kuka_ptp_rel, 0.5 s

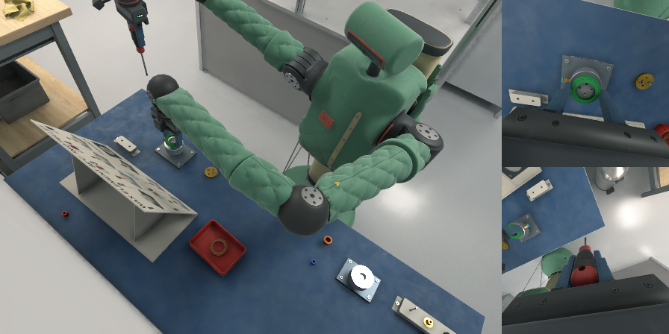R joints -21 100 52 108 110 -116 -149, 551 -595 277, 0 0 -100, -4 -100 0, 32. L joints 104 -3 -89 88 -76 90 -82, 631 -329 86, 0 0 -100, -13 99 0, 53. Torso joints 454. Base. Camera 936 282 900, -43 -36 -82, -73 68 8

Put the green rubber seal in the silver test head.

R: GRIP(0.0)
L: PTP_REL {A1 -0.60, A2 0.06, A3 -0.49, A4 0.38, A5 -0.58, A6 -0.54, A7 0.19}
L: GRIP(43.1)
